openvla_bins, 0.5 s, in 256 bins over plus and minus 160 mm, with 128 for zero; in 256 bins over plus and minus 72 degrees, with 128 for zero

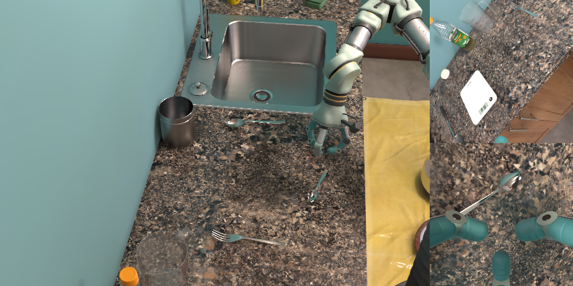R 289 26 1607, -14 89 43, -99 -10 -12, 29, tips 0 -22 133, 20 11 132, -20 11 132. L 492 202 1106, -79 13 60, 49 -45 75, 142, tips 0 82 147, 71 -41 147, -71 -41 147. Camera 2196, -3 -70 -71

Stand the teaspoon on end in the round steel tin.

129 134 132 127 127 128 51 128 128 128 128 128 128 128 128 128 128 128 128 128 128 128 255 128 128 128 128 128 128 128 128 128
